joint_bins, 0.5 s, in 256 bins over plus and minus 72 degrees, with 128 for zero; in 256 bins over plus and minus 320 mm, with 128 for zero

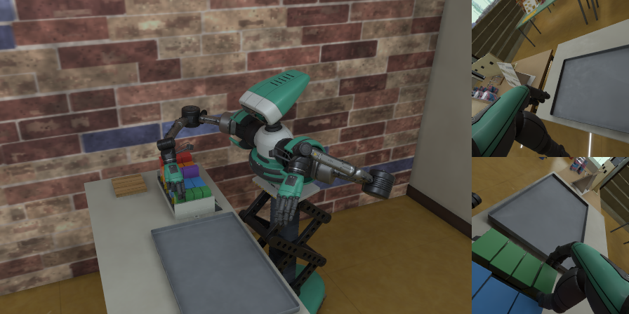R joints 104 60 -94 110 111 -62 -35, 456 -139 936, -3 -8 -100, 17 98 -8, 51, tips 16 13 124, 24 79 126, 7 79 125, -10 43 56, -22 41 51. L joints 108 117 -59 144 88 -95 53, 300 402 1086, -1 1 -100, -87 -50 0, 96, tips 15 12 123, 21 -106 124, 4 -106 125, -13 -107 122, -28 -104 102. Torso joints 215. Base. Camera 1098 1378 1914, -47 -76 -44, -85 53 0

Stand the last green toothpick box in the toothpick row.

145 123 139 120 142 107 134 134 128 128 128 128 128 128 128 129 128 128 127 130 128 127 131 128 128 128 128 128 128 128 255 128 128 128 128 128 128 128 128 128 128 128 128 128 128 128 128 128 128 128
